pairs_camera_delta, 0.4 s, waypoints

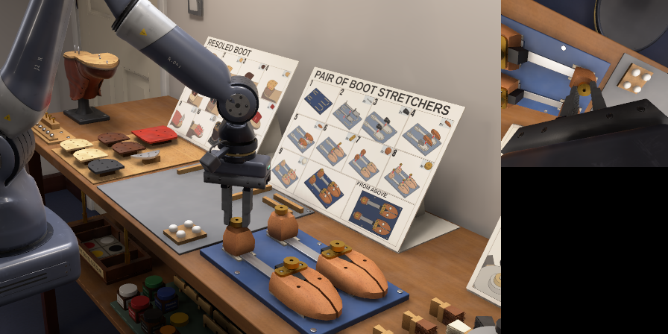R -24 93 1153, -1 93 37, -97 -11 23, 23. Base. Camera 577, 2 -93 -36

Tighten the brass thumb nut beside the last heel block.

position x=-1 y=+0 z=+0 rotation rx=-0.9 ry=+49.2 rz=+19.0 grip=-23 | base forward=-1 left=-1 turn_left=+0.0
